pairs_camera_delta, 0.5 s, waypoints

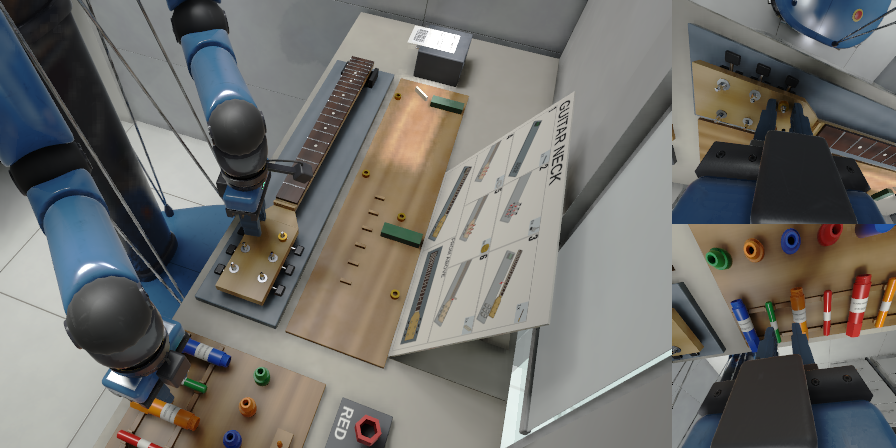R -228 217 643, -3 57 82, -35 76 -55, 23. L -141 -4 822, -3 57 82, 16 -81 57, 23. Base. Camera 742, 3 -57 -82

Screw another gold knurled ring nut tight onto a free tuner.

R: position x=+0 y=+0 z=+0 rotation rx=+0.0 ry=-0.1 rz=+0.0 | L: position x=+51 y=-66 z=+27 rotation rx=+0.8 ry=-14.3 rz=-20.5 | base forward=+0 left=+0 turn_left=+0.0
